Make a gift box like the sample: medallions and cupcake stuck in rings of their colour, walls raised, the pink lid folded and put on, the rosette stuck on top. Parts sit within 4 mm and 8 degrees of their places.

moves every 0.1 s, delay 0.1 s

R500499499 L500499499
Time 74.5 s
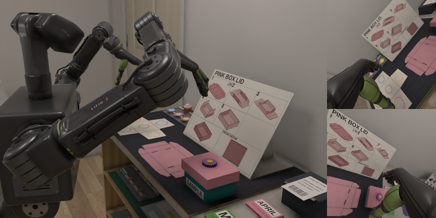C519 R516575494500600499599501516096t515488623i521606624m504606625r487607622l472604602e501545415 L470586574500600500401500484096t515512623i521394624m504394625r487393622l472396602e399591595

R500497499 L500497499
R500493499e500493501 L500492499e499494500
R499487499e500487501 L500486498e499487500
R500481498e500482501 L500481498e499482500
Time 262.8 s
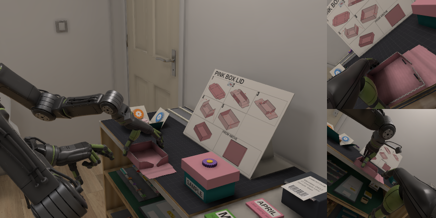C519 R447632481548584526574445539096t515488623i524606624m506606625r490540567l479539560e449606395 L483638525500600500412500453096t515524616i521382617m504381618r488381614l472384593e392603545

L499499500
hold
Lt500495504i500511506m500509506r500509506l500509507
Lt500489507i500514507m500512507r500512507l500511509
L499500500i500514507m500512507r500512506l500511508
L499499500t500494503i500503501m500512503r500512503l500510506
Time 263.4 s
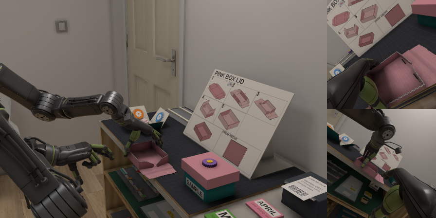C519 R447632481548584526574445539096t515488623i524606624m506606625r490540567l479539560e449606395 L483638525501600500412500453096t514521620i521390622m504392624r488392620l472395602e392603545

L498500500t501503497i500499499m500512501r500511501l500508505
L498500499t501488504i500504501m500499499r500502501l500501500
Lt499482506i500505502m500497500l500498499
L498499499t498476508i500507503m500497500r500498500l500496498
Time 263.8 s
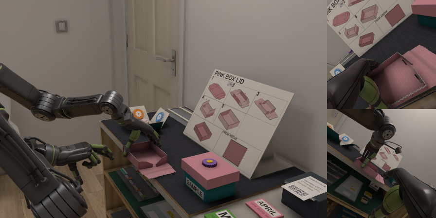C519 R447632481548584526574445539096t515488623i524606624m506606625r490540567l479539560e449606395 L483638525501600500412500453096t516521619i521392622m504396625r487396621l472399604e391603545

Lt497482506m500502501r500502501l500496498
Lt498485505i499510504m500505501l500499499
R499499501 Li499510504m500505501
Lm500504500r501503501
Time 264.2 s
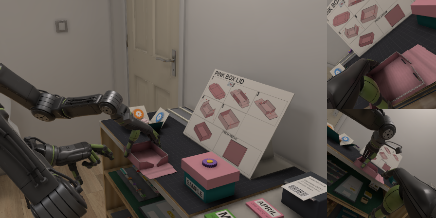C519 R447632481548584526574445539096t515488623i524606624m506606625r490540567l479539560e449606395 L483638525500600500412500453096t514519620i521388622m504393625r487394621l472396602e391603545

Lm500503500l500498499
hold
hold
Lr500501500l500501501
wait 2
Rt500504501i500498500m500497500 L500499500500506500500
Rt500507502i500495501m500494500 L501498500500514500500
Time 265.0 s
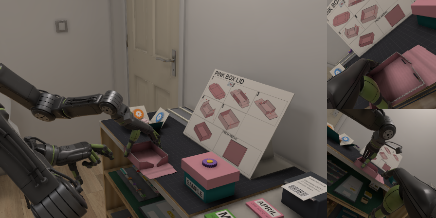C519 R447632482548584526574445539096t515488623i524606624m506606625r490540567l479539560e449606395 L483638525501600500411500454096t514519620i521388622m504394625r487394621l472395601e391603546

Ri500494501 L502497499500522500500
Rt500505502i500497501m500499501 L504496499500527500500
Rt500508501i500496501m500498501r500500498l500501498 L505497499500530500500
Rt500502500i500499500m500498500r500500499l500500499 L504498499500530500500
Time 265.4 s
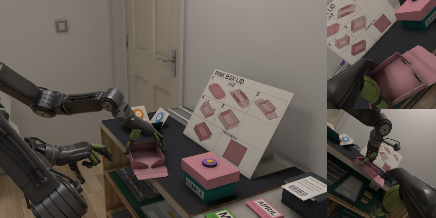C519 R447632482548584526574445539091t515495625i524600626m506602625r490540567l479539560e449606395 L485637524500600500401500487096t514519620i521388622m504393625r487394621l472395602e390599552

Rt500505501i500497501m500495500r500501498l500500499 L504498498500530499500
Rt500507501i500496501m500494500r500500497l500500497 L504499498500530499500
Rt500497499i500500499m501500500r500500501l500500501 L504499498500530500500
Rm500502500 L505498498500531500500
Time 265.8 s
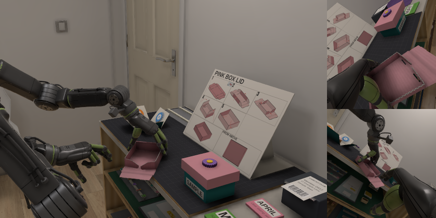C519 R447632482548584526574445539079t515502626i524596627m506596626r490540564l478539557e449606395 L487637524500600500405500531096t514519620i521388622m504393625r487393621l472395602e393594555

Ri500503499r500500502l500500502 L504498498500531499500
R499500501 L504499498500531499500t499485505i500512504m501503501r500503501
R499500507 L504500498500530500500
R499501515l501500500 L504500497500529500500
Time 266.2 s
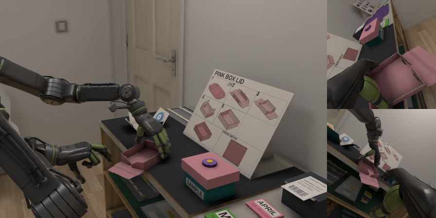C519 R447632482548584526574445539088t515495624i524598626m506599625r490540566l478539559e449606396 L489637523500600499429500571096t513519620i521389622m504393625r487394621l472395602e401588551

R499502527 L502501498500524500500
R500504536e498507535 L501501499500517499500
R503507538 L500501500500509499500
R507510534
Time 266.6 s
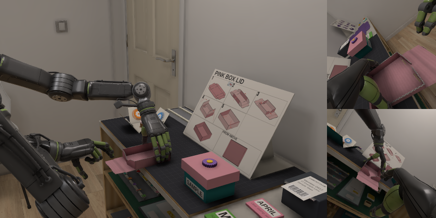C519 R447634495548584526574445539088t515495624i524598626m506599625r490540566l479539559e447609409 L490638522500600499454501589096t514519620i521390622m504393625r488394622l472395602e408583545

R509509523500500500500 Lt499484505r500501500
R509507512
R505504504
L499501500500500500500
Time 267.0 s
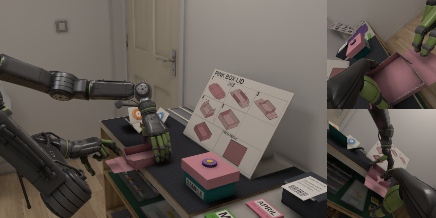C519 R451638504548584526574445539088t515495624i524598626m506599625r490540566l479539559e447610414 L491638522500600499455501589096t515518621i521390622m505393625r488394621l472395602e409583545

hold
Lt498485504r500502501
R500501499
R501509499498500503500
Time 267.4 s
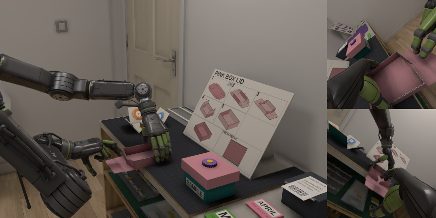C519 R451638504548584526574445539088t515495624i524598626m506599625r490540566l479539559e447610413 L491638522500600499455501589096t515518621i521390622m505393625r488394621l472395602e409583544

R502517499497500506500e501499499
R503515501498500505500
R506510502
R508505504
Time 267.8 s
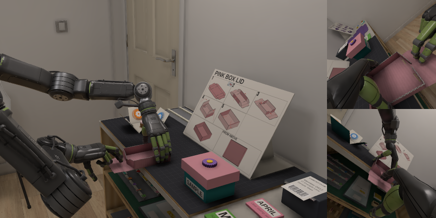C519 R452645504543587523577451541088t515495624i524598626m506599625r490540566l479539559e447610413 L491638522500600499455501589096t514517621i521390622m505394625r488394622l472395602e409583545

R511501505
R512499506
R511499506
R508499504 L498500500t499488504i499511504m500504501r501502500
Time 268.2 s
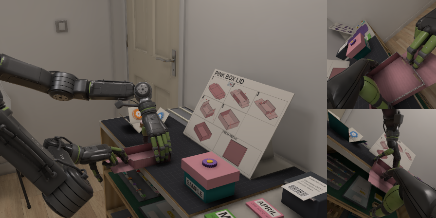C519 R457646506543587523577451541087t515495624i523597626m506597625r490540566l479539559e448609414 L491638522500600499455501589096t513517621i521390622m505393625r488394622l472395602e409583544

R504499501500501499500i500503499 Lt502488504
R497500497501501496500
R491501494503500493500i500505499m500504499 Lt505486505m500503500
R486502493506500489500e493506498
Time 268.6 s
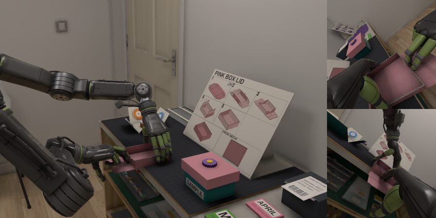C519 R457646506547584525575446540089t515495624i523599625m506599625r490540566l479539559e447610414 L491638522500600499455501589096t513519620i521389622m504394625r488394621l472395602e409583545

R483502492508500485500i501500500
R482502491508500484500i500498500m500499500
R481503490507500485500
R480505490508500485500 Lt501485505r499501500
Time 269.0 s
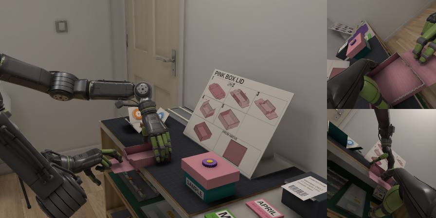C519 R451647503563571533562429533089t515495624i524598625m506599625r490540566l479539559e441614413 L491638522500600499455501589096t514519620i521389622m504394625r488394621l472395602e409583545

R479509490508500484500
R482515492508500484500
R488520495507500485500e474513505
R496524498507500486500e471513506
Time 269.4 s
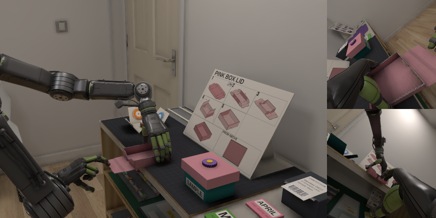C519 R444651499577549541544413523088t515495624i524598625m506598625r490540566l479539559e432619414 L491638522500600499455501589096t514519620i520389622m504394625r488394621l472395602e409583545

R501524500506500488500e473511510
R502515501e484506508
R501505500501500498500
R501500499500500500500
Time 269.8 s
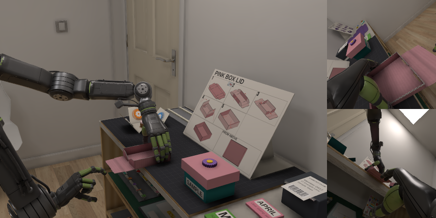C519 R444658500583535544531406516088t515495624i524598625m506598625r490540566l479539559e424622417 L491638522500600499455501589096t514519620i520389622m504394625r487394621l472395602e409583544

hold
R501499500t500507500i500493500m500493500 Lt500485505i501512504r500502501
R511497504t500513500i500487500m500487500
R520494507t500512500i500487500m500487500
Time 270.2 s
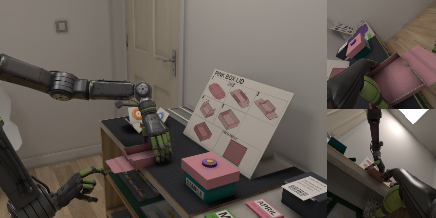C519 R445659500583536544532407516081t515499624i524594625m506595625r490540566l479539559e425622417 L491638522500600499455501589096t514520620i521390622m504394625r488394621l472395602e409583545

R517485505499500502500t500512500i500487500m500488500
R508477503498500504500t500512500i500487500m500488500
R505473502497501505500t500512500i500488500m500488500 Lr499501500
R506472503497500507500t500510500i500488500m500489500
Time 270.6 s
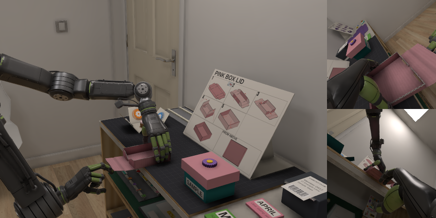C519 R451652502581540543535408518049t515514624i524577625m506578625r490540566l479539559e431620414 L491638522500600499455501589096t514520620i521390623m504394625r488394622l472395602e409583545

R509473504496500508500t500509500i500488500m500489500e518491492
R511475506496500508500t500509500i500495500m500496500
R511480506497500507500t500509500i500495500m500496501
R511484505497500505500t500504500i500498500m500498501
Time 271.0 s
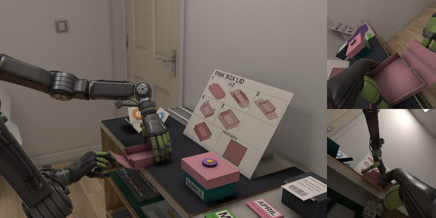C519 R455641504576552540546414524026t515525624i524566625m506566625r490540566l479539559e438616411 L491638522500600499455501589096t514520620i521390623m504394625r487394621l472395602e409583545

R510487505497500505500t500501500i500499500m500500501
R510490505498500505500t500504499i500497499m500498499
R510492505498500504500t501509498i499495499m500497499r500500497l500500498
R510492505498500504500t501511497i499495499m500495498l501500497
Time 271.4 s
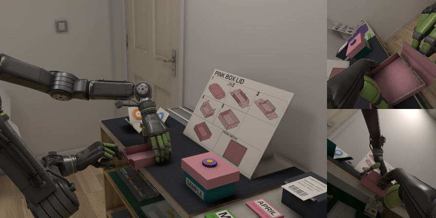C519 R460637507571559537553420528016t515531624i523562625m506563625r490540565l479539559e441614411 L491638522500600499455501589096t514520620i521390623m504394625r487394621l472395602e409583545

R510493505498500504500r500500497
R509494504498500504500t499495502i501504501m500503502r500500502l500500502
R508495504498500504500m501506502r500500502l500500502e508494503
R508495504498500504500t499492502m501507503
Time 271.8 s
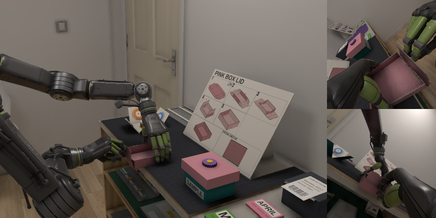C519 R464635508568564535557423530011t515535623i523561625m506560624r490540564l479539558e444612412 L491638522500600499455501589096t514520620i521390623m504394625r487394621l472395602e409583545

R508496505498500505500r500500501l500500501 Lt499485505r501501500
R509496505497500506500
R510496504496500508500i500503501m500504501
R510497504495500509500i500505501m500506502 Lt504485505r501502501
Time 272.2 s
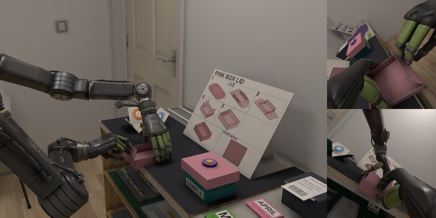C519 R467634511561573532564431534015t515530624i523559624m506561624r490540566l479539559e446610413 L491638522500600499455501589096t511520620i520390622m504394625r487394621l472395602e409582544

R510498503494500511500i501507502
R509499503494500512500i501506501m500506502
R506499503494500512500i500501500
R503499503495500510500i500499500m500502501e508493507
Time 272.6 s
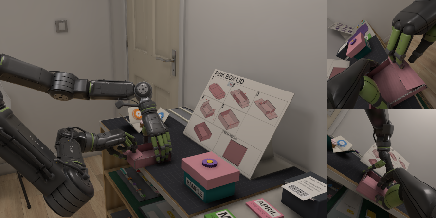C519 R470633512549583526573444539021t515530624i524566626m506566626r490540566l479539559e449608415 L491638522500600499455501589096t513519620i521391623m504394625r488394622l472395602e409583545

R501499501497500506500i500498500
Rm500500501
Rt500501500m500499500 Lr499501500
Rt500501500m500497499
